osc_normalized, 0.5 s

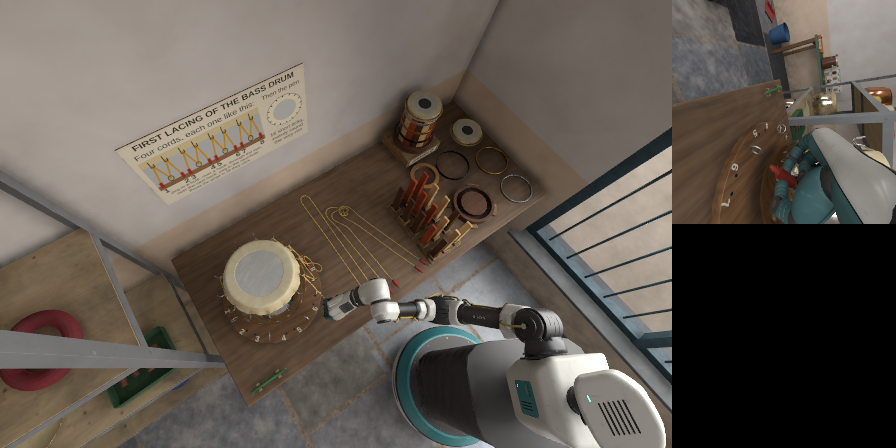R 618 -324 159, 43 -41 -80, 69 72 0, 2, tips 18 34 106, 19 57 108, 6 45 63, -11 43 56, -22 42 51. Base. Camera 648 -116 1405, -5 -38 -92, -100 6 3

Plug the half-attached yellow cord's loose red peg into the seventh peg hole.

[-0.008, 0.004, -0.389, -0.241, -0.255, 0.003, 1.00, 0.000, 0.000, 0.000, 0.000, 0.000, 0.000, 0.000, 0.000, 0.000, 0.000, 0.000, 0.000, 0.000, 0.000, 0.000, 0.000, 0.000, 0.000]
